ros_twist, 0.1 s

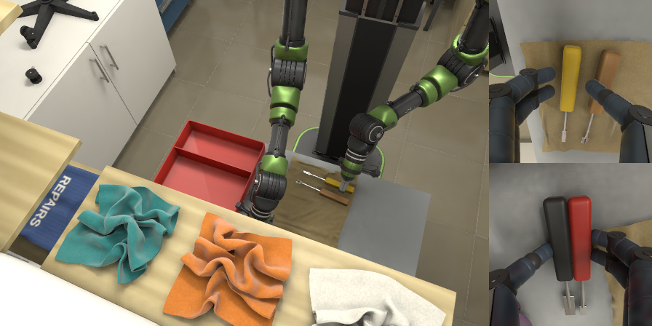R 617 -146 24, 0 0 -100, -99 17 0, 38, tips 0 -27 144, 12 28 146, -12 28 146. L 363 62 52, 0 -1 -100, 100 -8 0, 32, tips 0 25 146, 12 -24 147, -12 -24 147. Base. Camera 951 33 1183, -42 -24 -88, -38 92 -8

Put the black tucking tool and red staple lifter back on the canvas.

right_twist: {linear: {x: 0.000, y: 0.000, z: 0.000}, angular: {x: 0.00, y: 0.00, z: 0.00}}
right_gripper: {position: 0.023}
right_thumb: {thumb_x: 0.000, thumb_y: 0.000, thumb_z: 0.000}
right_index: {index_x: 0.000, index_y: 0.000, index_z: 0.000}
right_middle: {middle_x: 0.000, middle_y: 0.000, middle_z: 0.000}
left_twist: {linear: {x: 0.016, y: -0.006, z: -0.005}, angular: {x: 0.00, y: 0.00, z: 0.00}}
left_gripper: {position: 0.074}
left_thumb: {thumb_x: 0.000, thumb_y: 0.064, thumb_z: 0.003}
left_index: {index_x: 0.000, index_y: -0.060, index_z: 0.002}
left_middle: {middle_x: 0.000, middle_y: -0.069, middle_z: 0.001}
cmd_vel: {linear: {x: 0.000, y: 0.000}, angular: {z: 0.00}}
